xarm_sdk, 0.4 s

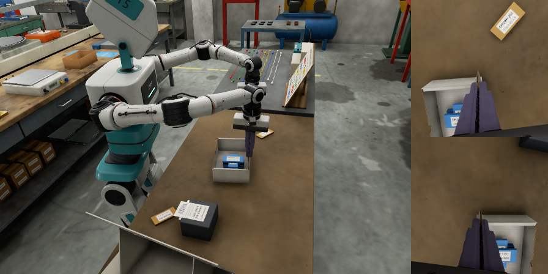R 563 -146 991, -2 0 -100, -99 14 2, 2. L 567 166 990, -2 1 -100, 100 6 -2, 2. Base. Camera 544 -1125 1700, -13 83 -54, 99 12 -5
right.set_servo_cartesian([563.1, -145.6, 990.8, 178.6, -0.3, -97.9])
right.set_gripper_position(11)
left.set_servo_cartesian([567.2, 165.8, 989.7, -178.7, -0.4, 93.5])
left.set_gripper_position(11)
base.move(0.0, 0.0, 0.0)

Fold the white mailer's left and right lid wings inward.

right.set_servo_cartesian([542.9, -136.3, 992.1, 178.7, -1.1, -128.0])
right.set_gripper_position(0)
left.set_servo_cartesian([555.8, 163.3, 990.8, -178.5, -0.7, 107.1])
left.set_gripper_position(0)
